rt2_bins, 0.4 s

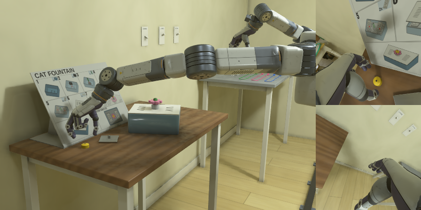R 530 -137 299, 0 0 -100, 100 0 0, 96, tips 15 -12 123, 21 106 124, 4 106 125, -13 107 122, -28 104 102. L 594 739 55, 0 0 -100, -44 -90 0, 60, tips 15 -9 125, 24 -83 125, 6 -84 126, -10 -40 66, -22 -39 59. Base. Camera -389 1300 434, 71 -67 -24, -68 -73 0

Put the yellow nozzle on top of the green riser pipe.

0 128 128 128 128 128 128 0 128 128 128 128 128 128 128 128 128 128 128 128 128 128 128 128 128 101 128 128 128 129 128 124 128 128 133 128 128 134 128 128 128 128 128 128 128 128 128 128
